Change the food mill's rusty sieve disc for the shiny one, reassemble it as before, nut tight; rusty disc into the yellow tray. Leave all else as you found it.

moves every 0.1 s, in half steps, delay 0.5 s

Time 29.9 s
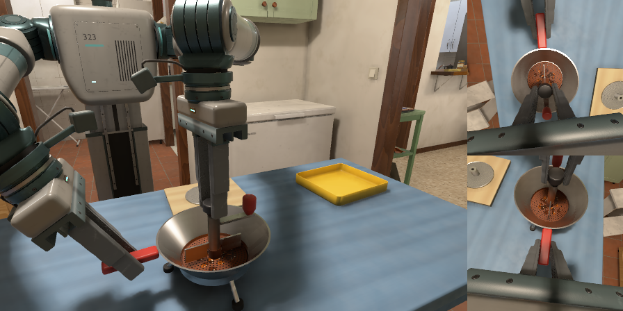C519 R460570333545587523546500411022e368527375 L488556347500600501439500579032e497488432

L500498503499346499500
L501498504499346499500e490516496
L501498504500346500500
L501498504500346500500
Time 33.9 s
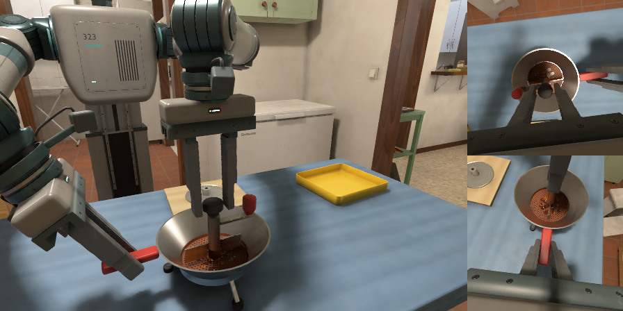C519 R460570333545587523546500411022e368527375 L488556347500600500406500467042e497490433

L500498506501652501500
L501498504501652501500
L500498503500650500500
L500496503500650500500
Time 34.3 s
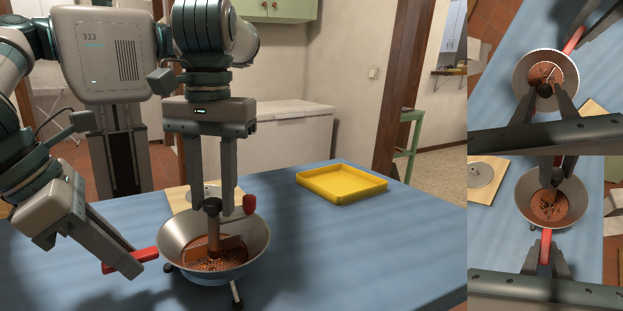C519 R460570333545587523546500411022e368527375 L488556347501600500412501548042e498489433

L499496504500650500500
L500498506500618500500
L499498504500574500500
hold
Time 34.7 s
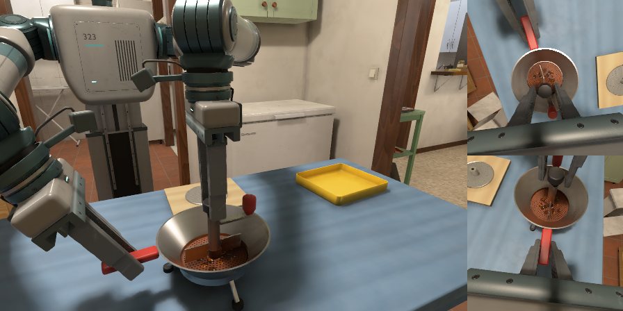C519 R460570333545587523546500411022e368527375 L489556347500600500477500597042e498488433

L500498503
hold
L501498504500500500460
L500498506500500500460
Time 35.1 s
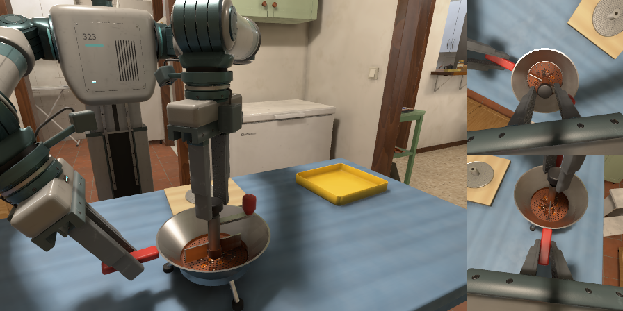C519 R460570333545587523546500411022e368527375 L488556347500600500550500586042e498488433

L500498506500500500464
hold
L500498506500498500500
L500498506500466500500
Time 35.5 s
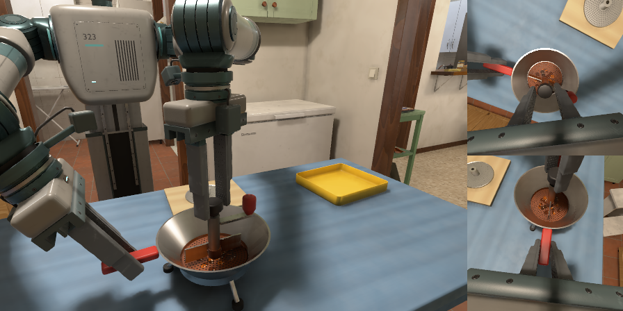C519 R460570333545587523546500411022e368527375 L488556347500600500557500582042e498488433

L500498506500420500500e487512493
L500498506500380500500
L500498506500358500500
L499498504500352500500
L499498504500350500500
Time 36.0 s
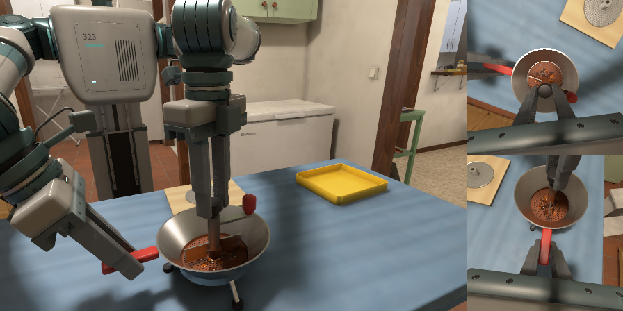C519 R460570333545587523546500411022e368527375 L488556347500600500557500582032e498488433

L499498504500350500500
L500498503499350499500
L500498503499348499500
L500498503499348499500
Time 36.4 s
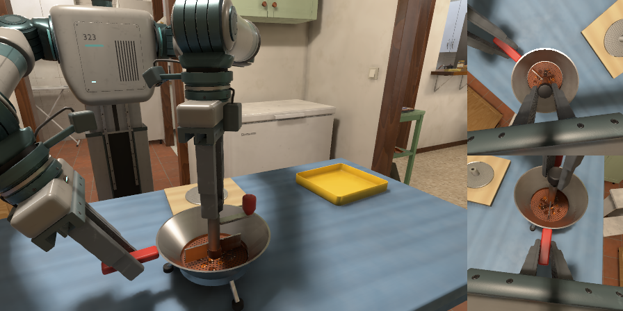C519 R460570333545587523546500411022e368527375 L488556347500600500508500600032e498489433

L500498503499348499500
L500498503499348499500
L500498503499348499500
L501498504499348499500
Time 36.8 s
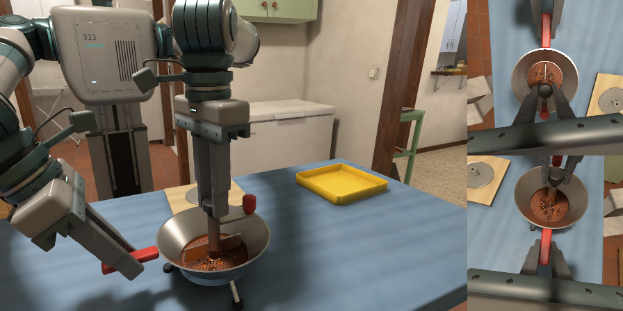C519 R460570333545587523546500411022e368527375 L488556347500600500432500574032e497489433

L501498504499350499500
L501498504499350499500e489516494
L501498504500350500500
L501498504500348500500
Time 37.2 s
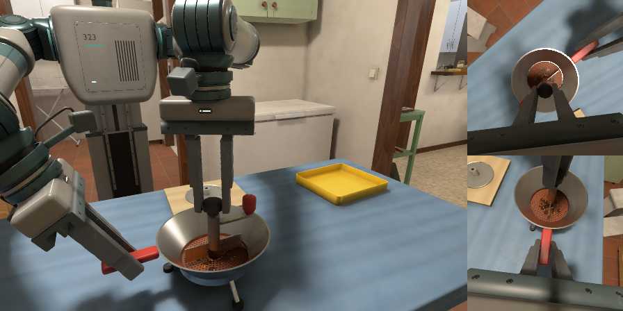C519 R460570333545587523545500411022e368527375 L488556347500600500400500499032e497490433

L501498504500348500500
L501498504500348500500
L501498504500348500500
L501498504500348500500
